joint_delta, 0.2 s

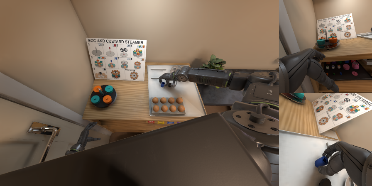R joints 52 70 -85 102 61 -27 13, 478 -306 43, 0 -1 -100, 87 49 -1, 31, tips 13 18 104, 20 61 105, 5 62 105, -8 34 56, -18 33 50. L joints -53 26 6 121 92 -17 -38, 265 216 9, 27 -57 -78, -96 -9 -27, 81, tips 13 10 103, 18 -89 104, 3 -90 105, -11 -90 102, -24 -88 86. Torso joints 798. Base. Head -15 60. Camera 116 -18 631, 48 -13 -87, -26 -97 0

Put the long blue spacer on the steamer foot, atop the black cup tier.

R498499500499497502501492t500504500i500495500m500496500r500501500l500500500 B500500500
